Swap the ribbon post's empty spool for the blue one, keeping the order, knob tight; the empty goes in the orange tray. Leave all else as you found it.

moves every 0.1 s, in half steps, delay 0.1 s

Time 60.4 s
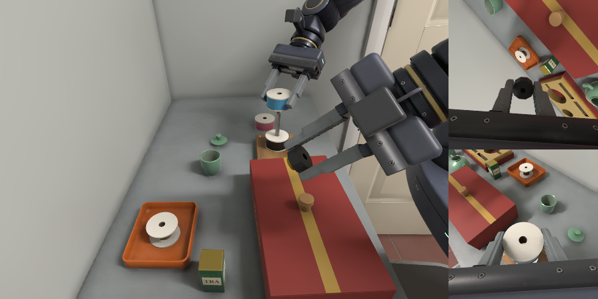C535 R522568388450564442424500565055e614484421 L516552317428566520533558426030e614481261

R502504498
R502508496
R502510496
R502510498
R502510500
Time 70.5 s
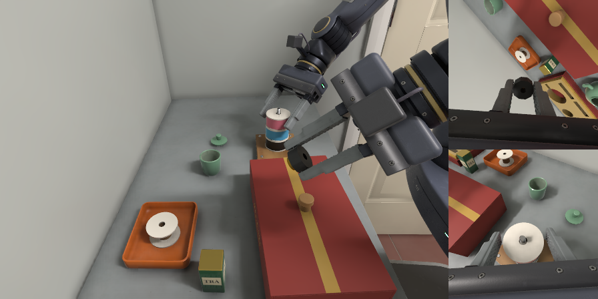C535 R521580388441567455440500580069e611485421 L516553318429567520534558426030e614481261

R507450505 L505506550495502486500
R513436513 L509510571492502479500
R535442535500502500500 L511512591491504471500
R560458557500504500500 L514514601491504469500
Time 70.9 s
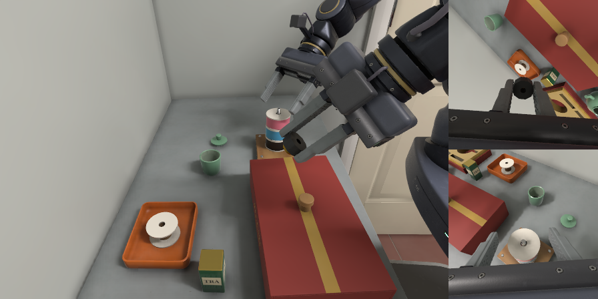C535 R525568392440567455440500580078e622482419 L517555332440578517541548422030e604480270

R573474569500506500500 L514516605491504467500
R575482571500506500500 L514514607491506467500
R571488566500506498500 L514514605491506467500
R559490555 L514512603489504469500
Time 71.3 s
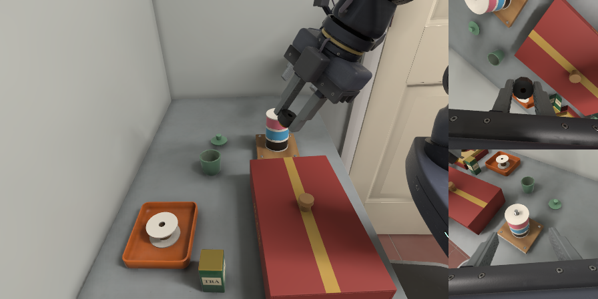C535 R540564407438567458444500583078e640481416 L520558355462592512548531418030e588482288

R542494538500502500500 L514512603489504469500
R526496524 L512512603491504469500
R513498509 L512510601491504469500
L511512597491504469500
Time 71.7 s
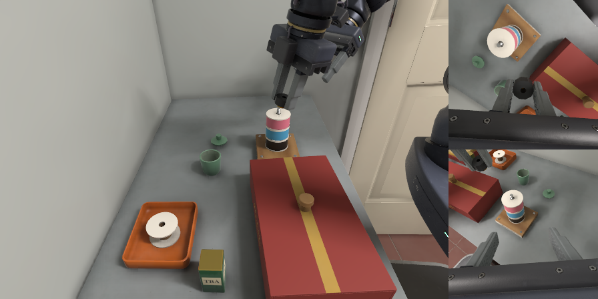C535 R546563413438567459445500583078e644481414 L523561378486599504551511414030e574493310

R502498498 L511526577494504476500
L507540552496502484500
L504538526497502492500
L503528508
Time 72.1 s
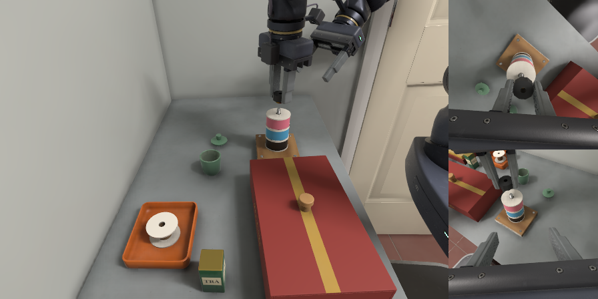C535 R546563413438567459445500583078e645481414 L524569390500600500549500413030e568504325

L502514500502500500500
hold
hold
hold
